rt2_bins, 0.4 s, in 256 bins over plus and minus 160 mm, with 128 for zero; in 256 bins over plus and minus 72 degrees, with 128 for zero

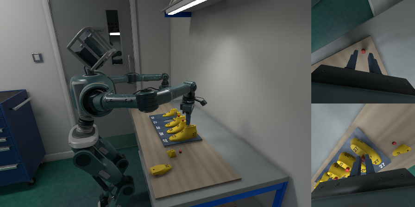R 518 -331 126, 0 0 -100, -63 -78 0, 13. L 631 303 52, 0 0 -100, 70 -71 0, 31. Base. Camera 69 -1115 579, 29 89 -35, 95 -32 -4

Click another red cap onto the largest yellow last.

0 128 128 114 128 128 128 255 128 127 117 128 128 128 184 128 128 128
